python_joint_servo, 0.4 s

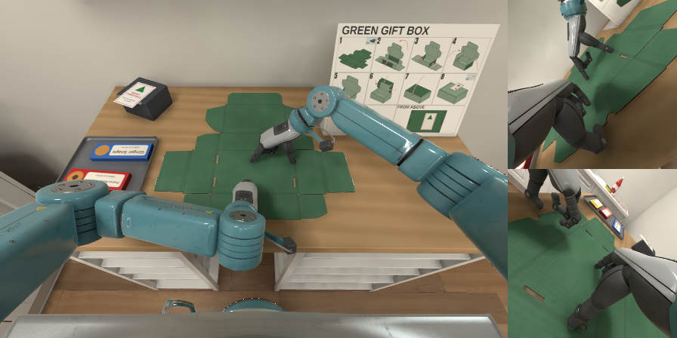R joints 62 22 -62 72 84 -67 -51, 515 -54 12, 1 0 -100, 4 100 0, 72, tips 15 -12 123, 15 106 124, 6 44 74. L joints 56 15 -94 122 5 -110 91, 361 23 11, 13 10 -99, -99 1 -13, 28, tips 16 -17 107, 16 -77 108, 6 -44 74. Torso joints 345. Base. Head 0 54. Camera 126 0 511, 58 0 -81, 0 -100 0
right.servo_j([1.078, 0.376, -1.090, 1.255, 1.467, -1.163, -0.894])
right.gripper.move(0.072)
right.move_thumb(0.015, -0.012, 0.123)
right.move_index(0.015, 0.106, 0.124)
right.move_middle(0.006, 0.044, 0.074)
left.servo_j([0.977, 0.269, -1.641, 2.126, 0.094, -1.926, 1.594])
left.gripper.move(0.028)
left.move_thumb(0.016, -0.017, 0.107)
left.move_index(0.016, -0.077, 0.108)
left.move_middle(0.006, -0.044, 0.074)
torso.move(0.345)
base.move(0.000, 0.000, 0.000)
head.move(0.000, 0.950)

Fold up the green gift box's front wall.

right.servo_j([1.067, 0.363, -1.094, 1.222, 1.467, -1.153, -0.918])
right.gripper.move(0.058)
right.move_thumb(0.015, -0.006, 0.124)
right.move_index(0.015, 0.108, 0.123)
left.servo_j([0.980, 0.272, -1.667, 2.098, 0.091, -1.892, 1.615])
left.move_index(0.015, -0.077, 0.108)
left.move_middle(0.006, -0.044, 0.073)
torso.move(0.344)
